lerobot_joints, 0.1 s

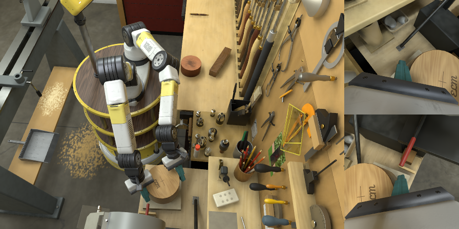R joints 77 23 2 108 18 19 -40, 263 -723 101, 24 -31 -92, -80 -60 0, 0. L joints -53 78 45 49 -71 53 46, 416 -613 104, 31 -41 -86, -79 -61 0, 0. Camera 407 -1052 1335, -5 54 -84, 100 9 0
{"right_j1.pos": 77.3, "right_j2.pos": 23.5, "right_j3.pos": 2.0, "right_j4.pos": 107.6, "right_j5.pos": 18.1, "right_j6.pos": 19.4, "right_j7.pos": -39.5, "right_grip.pos": 0, "left_j1.pos": -53.0, "left_j2.pos": 77.6, "left_j3.pos": 45.2, "left_j4.pos": 48.8, "left_j5.pos": -71.1, "left_j6.pos": 53.1, "left_j7.pos": 45.9, "left_grip.pos": 0}

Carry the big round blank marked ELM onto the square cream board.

{"right_j1.pos": 76.0, "right_j2.pos": 23.6, "right_j3.pos": 1.5, "right_j4.pos": 107.3, "right_j5.pos": 17.8, "right_j6.pos": 19.6, "right_j7.pos": -38.3, "right_grip.pos": 0, "left_j1.pos": -54.2, "left_j2.pos": 78.1, "left_j3.pos": 45.1, "left_j4.pos": 47.6, "left_j5.pos": -71.2, "left_j6.pos": 53.1, "left_j7.pos": 45.8, "left_grip.pos": 0}
